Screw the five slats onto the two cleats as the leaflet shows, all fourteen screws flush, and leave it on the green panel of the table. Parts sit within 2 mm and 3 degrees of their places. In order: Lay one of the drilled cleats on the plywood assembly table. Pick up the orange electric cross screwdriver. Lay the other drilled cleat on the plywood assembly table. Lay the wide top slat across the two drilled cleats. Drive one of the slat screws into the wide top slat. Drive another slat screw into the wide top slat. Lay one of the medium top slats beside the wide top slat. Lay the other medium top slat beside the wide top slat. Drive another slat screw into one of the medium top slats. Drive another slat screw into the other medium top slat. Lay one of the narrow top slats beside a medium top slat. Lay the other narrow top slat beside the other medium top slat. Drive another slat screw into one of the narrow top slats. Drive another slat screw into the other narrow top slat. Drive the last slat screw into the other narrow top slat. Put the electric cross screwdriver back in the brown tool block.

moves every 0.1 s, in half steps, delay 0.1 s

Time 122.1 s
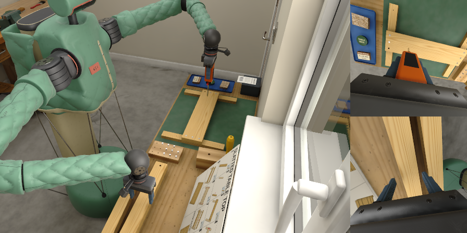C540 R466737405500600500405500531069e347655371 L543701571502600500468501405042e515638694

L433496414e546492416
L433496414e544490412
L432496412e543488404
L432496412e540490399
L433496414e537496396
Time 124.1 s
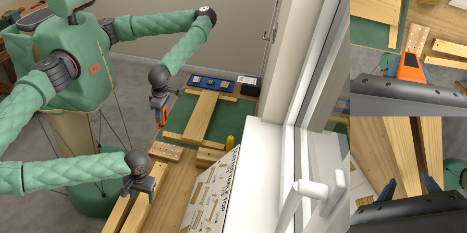C540 R466737405500600500405500531069e347655371 L483705490501600500468500405042e535631603

hold
hold
hold
hold
hold
hold
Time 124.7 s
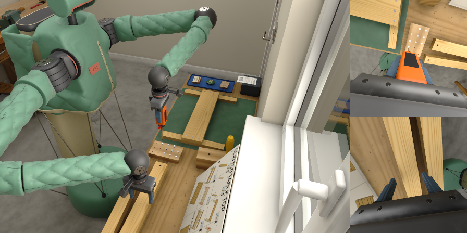C540 R466737405500600500405500531069e347655371 L483705489501600500468500405042e535631603

L500496504
hold
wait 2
L498506501
L498518501
L498520501
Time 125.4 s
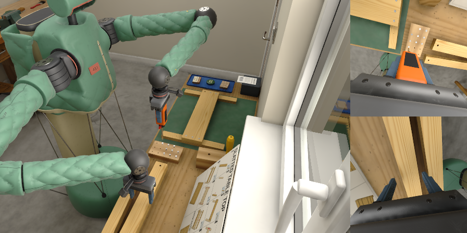C540 R466737405500600500405500531069e347655371 L483706490502600500468500405042e535632603

L498514501
L498510501
L499508503
L499504503
hold
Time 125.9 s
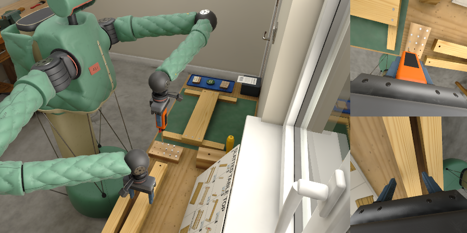C540 R466737405500600500405500531069e347655371 L483711489502600500468500405042e536635602

L496502502
L498500501
L499496503
L499492503
L497484503
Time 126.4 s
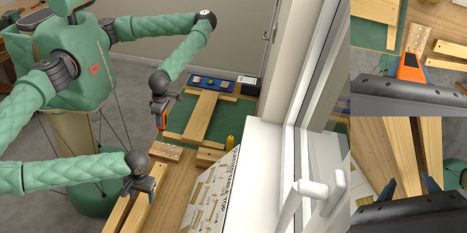C540 R466737405500600500405500531069e347655371 L483711489502600500468500405042e536635602

L497474503
L497464503
L499458503e497480497
L499456503e496480495
L499452503e497482499
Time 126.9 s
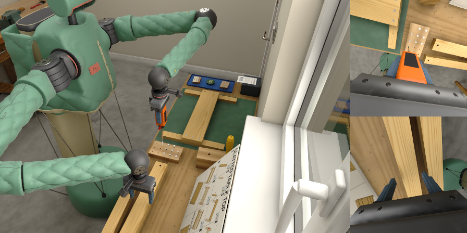C540 R466737405500600500405500531069e347655371 L483705489501600500468500405042e535632603

L503450512e497482508
L511448526e498478525
L525462550e503488556
L538478575e505500581
L547492591
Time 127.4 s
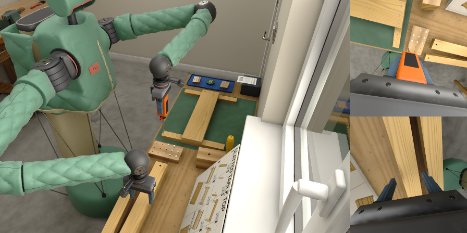C540 R466737405500600500405500531069e347654371 L486694496501600499468500405042e535625615

L552496597
L552496597
L551496595e492512604
L549496596e486512607
L550496598e481514605
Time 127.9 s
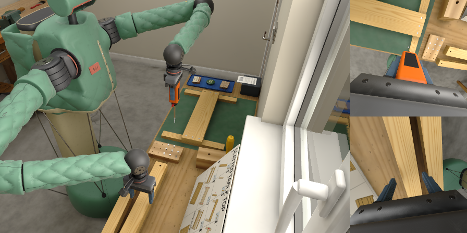C540 R466737405500600500405500531069e347654371 L499694518501600499468500405042e534628639

L550496598e477516605
L552494597e472516600
L552496597e469520602
L552496597e464518597
L551496595e462520596
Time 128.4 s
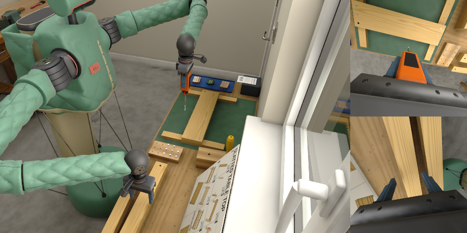C540 R466737405500600500405500531069e347655371 L514694546501600499468500405042e525632675

L552494597e457520591
L549496596e456518583
L553496599e452522585
L552496597e453522576
L551498595e452520569
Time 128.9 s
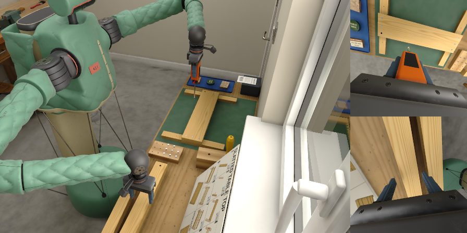C540 R466737405500600500405500531069e347654371 L527694569501600499468500405042e514636695

L549496594e452516563
L548496593e453520561
L545496587e458520549
L540502574e465512540
L525512550
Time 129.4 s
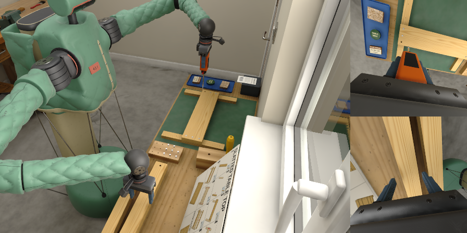C540 R466737405500600500405500531069e347654371 L540694593501600499468500405042e500641714

L515518528
L505512511
hold
hold
hold
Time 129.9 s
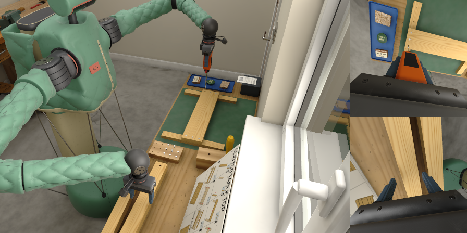C540 R466737405500600500405500531069e347655371 L544698600501600500468500405042e496643718

hold
hold
L498496501
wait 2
L498510501
L496522502
L497526503
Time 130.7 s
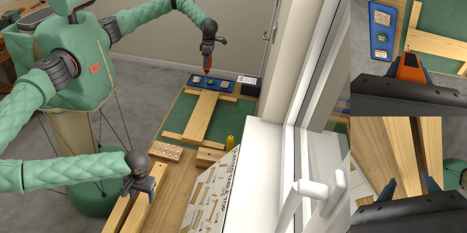C540 R466737405500600500405500531069e347655371 L544699600501600500468500405042e496643718

L499522503
L499520503
L498518501
L499516503
L499514503
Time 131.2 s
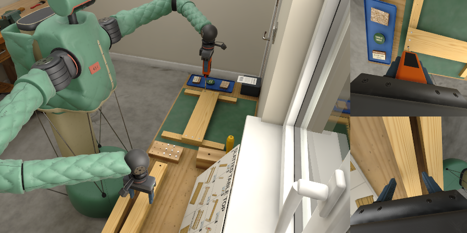C540 R466737405500600500405500531069e347655371 L544706600502600500468500405042e496646718

L499510503
L498506501
L498502501
hold
hold
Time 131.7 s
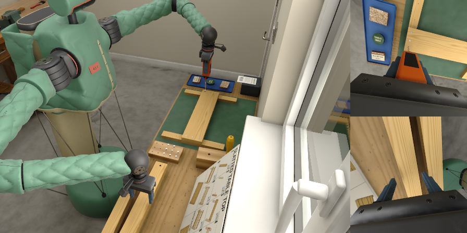C540 R466737405500600500405500531069e347654371 L544708600502600500468500405042e497647718

L499502503
L499508503
L499512503
L498516501
hold
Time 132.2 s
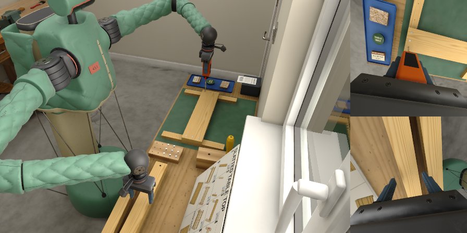C540 R466737405500600500405501531069e347654371 L544709600502600500469501405042e497647717

L499518503
hold
hold
hold
hold
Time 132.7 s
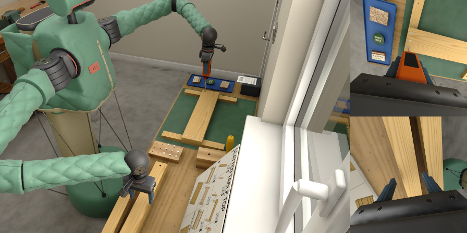C540 R466737405500600500405500531069e347654371 L544709600502600500469501405042e497647717

L498516501
L498516501
L498516501497502499500
L497516503
L497516503
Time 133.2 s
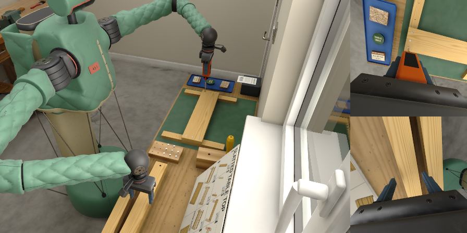C540 R466737405500600500405500531069e347654371 L544709600502600501469501405042e497647717

L499516503
L498516501
L498518501
hold
hold
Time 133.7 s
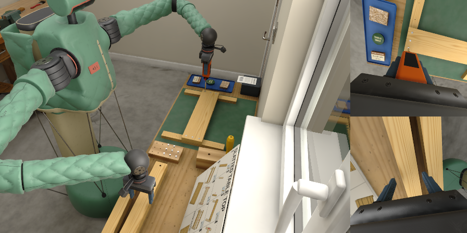C540 R466737405500600500405500531069e347654371 L544710600502600501469501405042e497648717

hold
L499516503
L499518503
hold
hold
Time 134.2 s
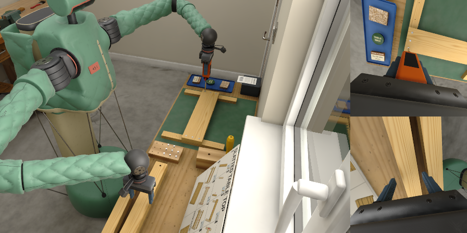C540 R466737405500600500405500531069e347654371 L544710600502600500469501405042e497648717

hold
L498518501
hold
hold
L499518503
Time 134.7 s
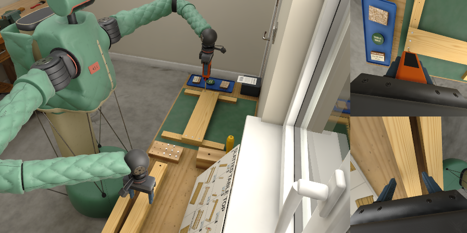C540 R466737405500600500405500531069e347654371 L544711600502600501469501405042e497648717

hold
L499518503
hold
hold
hold
